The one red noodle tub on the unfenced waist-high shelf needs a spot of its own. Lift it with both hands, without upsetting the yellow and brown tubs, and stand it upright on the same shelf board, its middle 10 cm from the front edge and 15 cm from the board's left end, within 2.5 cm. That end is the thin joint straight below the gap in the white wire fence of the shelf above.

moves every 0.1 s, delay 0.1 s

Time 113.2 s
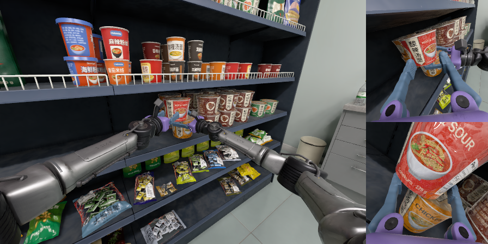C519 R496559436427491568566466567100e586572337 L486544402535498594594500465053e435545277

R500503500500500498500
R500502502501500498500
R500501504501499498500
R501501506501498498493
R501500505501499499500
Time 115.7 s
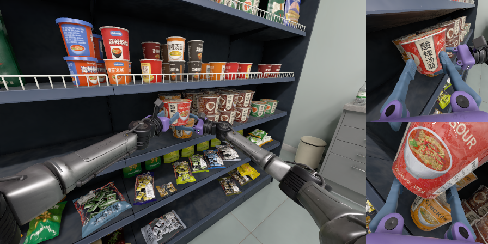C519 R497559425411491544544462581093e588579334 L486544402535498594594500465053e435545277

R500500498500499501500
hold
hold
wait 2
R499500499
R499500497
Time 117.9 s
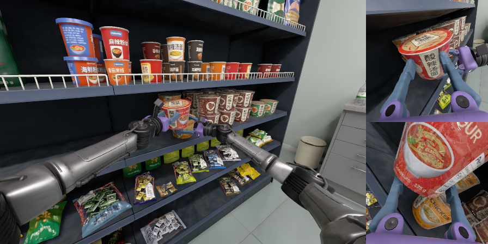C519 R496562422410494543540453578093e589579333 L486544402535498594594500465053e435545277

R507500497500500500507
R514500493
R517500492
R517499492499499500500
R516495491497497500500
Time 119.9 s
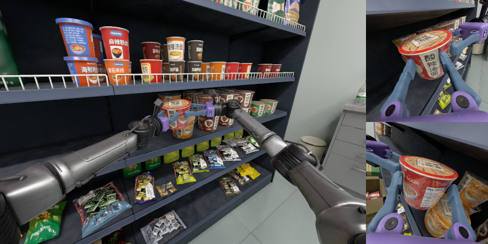C519 R501542416400503506506488599100e583564341 L486544402535498594594500465053e435545277

R495500498
R496501497
R496501497
hold
hold
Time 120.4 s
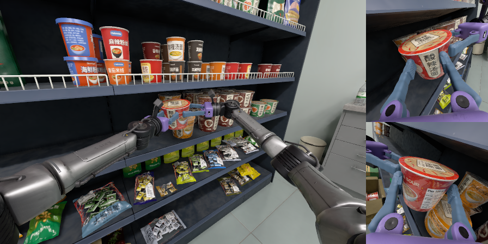C519 R500542416400502508507488599100e583565341 L485544402534498594594500466054e434545277

hold
R497499497 L503498500499501500500
R497497497499499500500 L503495500
R497493497498499500500 L503491499498501501500
R497491496497498501500 L502489499497501502500
R497490496497498501500 L503488498497501502500
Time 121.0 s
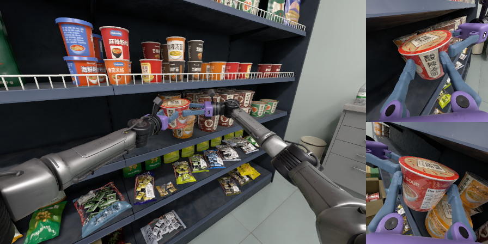C519 R500540416400502508507490599100e583564341 L485542402535501594594500465054e434538276

R497491496498499501500 L503489499497500501500
R497493497499499501500 L502491499498500501500
R498495497499499501500 L502493499499501501500
R497497497
hold
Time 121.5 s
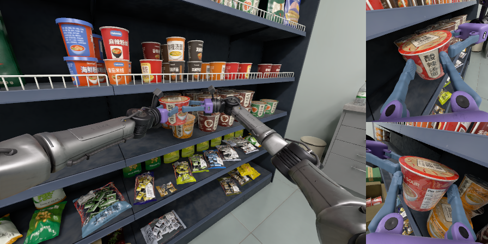C519 R500537415400501508508495600100e583563341 L485537401534504594594500466054e436531275

R498499498
R498499498
R497499498 L502499501
R494499498 L498499501
R488499498500498500500 L493500501499501501500
R480499498 L485500501
R474499499499499500500e486497505 L479499502
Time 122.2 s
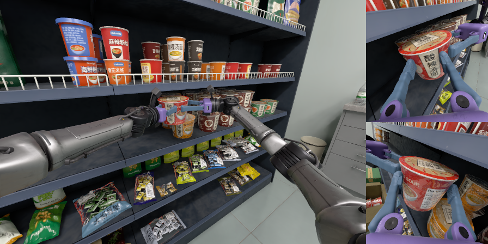C519 R497537415400501507507495600100e580563342 L482537402534505594594500466054e433530275

R468500500e482497506 L473501503499501501500
R464502500499499501500e477499507 L469502503498501501500
R462508500 L467507503
R462513501499498501500 L467513503499501501500
R463519501 L469520504498500501500
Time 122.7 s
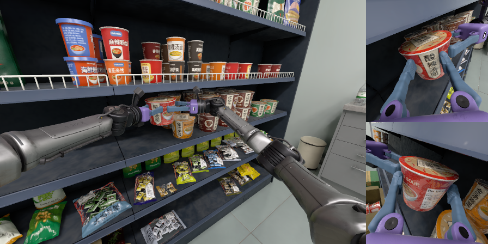C519 R481539417400500508508497600100e571563344 L466539403535507594594500465054e426532274

R466523500499499500500 L471523503
R472526499 L477526502499501501500
R477528499500499501500 L482528502
R485528499500499501500 L491528502
R492527498 L498526501
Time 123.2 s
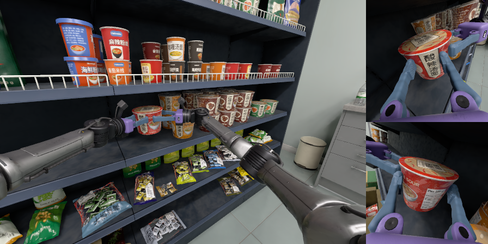C519 R466552418400499507507499600100e559568345 L451552404534510594594500466054e419542273

R496523497 L502524500
R497521497 L503522500
R497518498 L503518501
R498514498 L504515501
R498511497 L504511500
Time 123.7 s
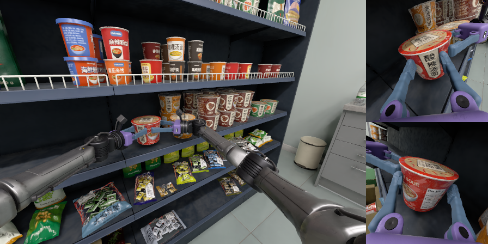C519 R464565418400499507507500600100e557574343 L449565404534510594594500466054e419554273

R498509497 L503509500
R497505497 L503505500
R498502498 L504503500
R498501497
hold
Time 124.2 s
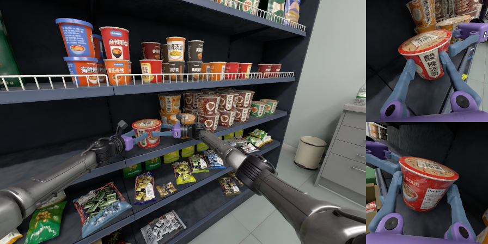C519 R464569418400499507507499600100e556575343 L449568404534510594594500466054e420556273

R497500498
hold
hold
R502499497500500500500 L503502499499500500500
R508499495500502499500 L503504498498498501500
R514497490500504499500 L503506497498495501500
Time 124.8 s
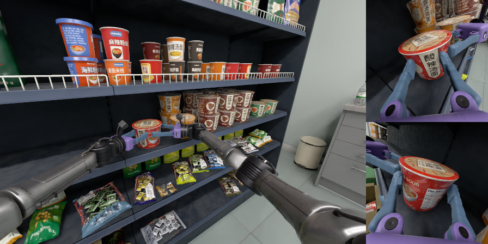C519 R465569417400499508508500600100e560576342 L450569404533510594594500467053e419555273

R518496485500506499500 L503507497498493500500
R521496481499508499500 L503508498498492500500
R523496478499509498500 L502507500498492501500
R524496477500509498500 L503506501498494501500
R524495477500509499500 L502504502498495500500
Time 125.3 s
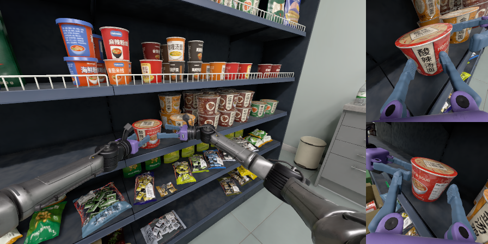C519 R475567409402502521521500598100e580579337 L451573403521514597598500479053e418553273

R522496479499508499500 L501502504
R519496482499507499500 L501500506
R513498487500505499500 L502501508
R508499492500503499500 L502501510
R504499497 L502501509
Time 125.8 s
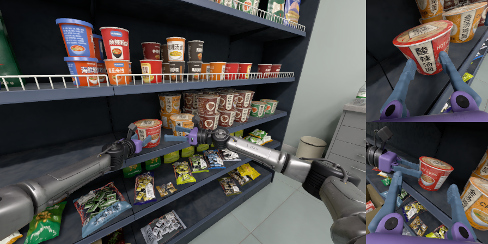C519 R486565399407505536536500593100e600570330 L452574406517516597599500483053e424552275

R501499499 L501500506
L501500503
L500500501
hold
hold
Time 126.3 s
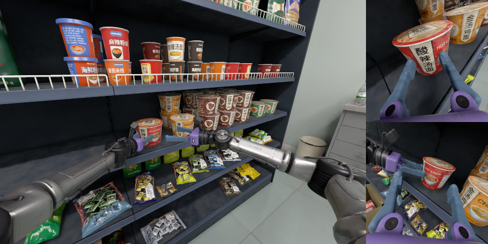C519 R487565398407505537537500593100e602569329 L453574408517516597598500483053e432553276

L500499495
L501498489500500500540
L500495481500500500540e462492490
L501493474500500500540
L501492469500500500540
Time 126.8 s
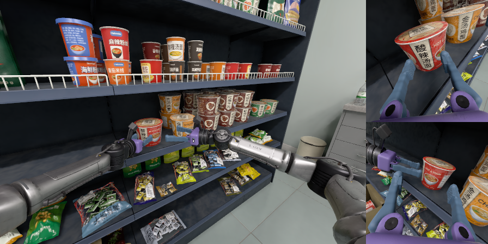C519 R487564398407505537537500593100e602569329 L453572402517516597599500483070e421551274

L502491466
L501492468
L501493472
L501495479
L501497486
